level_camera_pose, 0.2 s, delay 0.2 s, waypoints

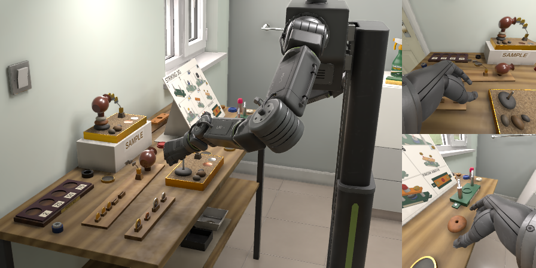R 206 687 2014, -63 77 13, 22 1 98, 53, tips 12 -5 104, 12 84 105, 5 37 62, -9 34 55, -18 33 50. L -74 583 1420, -1 77 64, 100 0 2, 10, tips 13 -23 104, 13 -55 105, 6 -37 62, -8 -34 55, -18 -33 50. Base. Camera 721, 0 34 94, 100 0 0
R552672754437577513522501598053t500500500i500500500m500500500r500500500l500500500 L482646605499577564600500502010t500500500i500500500m500500500r500500500l500500500 B500500500

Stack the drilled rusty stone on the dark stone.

R551674755437577515523500597053r500500498 L481646605499577564600500502011m500500499
